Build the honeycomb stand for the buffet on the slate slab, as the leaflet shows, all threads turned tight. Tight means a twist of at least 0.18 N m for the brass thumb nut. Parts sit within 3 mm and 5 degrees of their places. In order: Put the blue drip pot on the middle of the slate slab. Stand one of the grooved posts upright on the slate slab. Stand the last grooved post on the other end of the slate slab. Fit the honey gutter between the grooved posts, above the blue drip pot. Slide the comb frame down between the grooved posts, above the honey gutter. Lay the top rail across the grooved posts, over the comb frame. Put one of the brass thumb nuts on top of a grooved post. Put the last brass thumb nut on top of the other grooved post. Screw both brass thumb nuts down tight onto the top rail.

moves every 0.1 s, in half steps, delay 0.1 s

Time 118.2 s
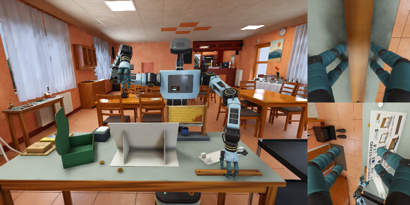C514 R459527469500590456501544590063t519460631i519539631m481539631r481461631e427522547 L604645431500600500500500400039t518527631i519472631m481472631r481528631e628553495

Lt500493498i500511497m500512497r500489497
Lt500484494i500525490m500526490r500475490
Lt500475490i500537482m500538482r500463482
Lt500476490m500537482
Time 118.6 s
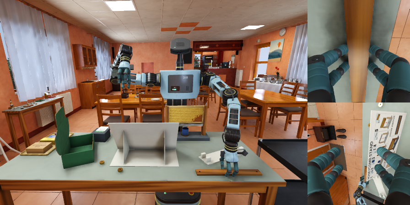C514 R459527469500590456501544590063t519460631i519539631m481539631r481461631e427522547 L605645431500600500500500400032t518524630i519475631m481475631r481524631e628554495

Lr500466483
Li500536482
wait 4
L500498503
L500484503
L500466503
L503444503
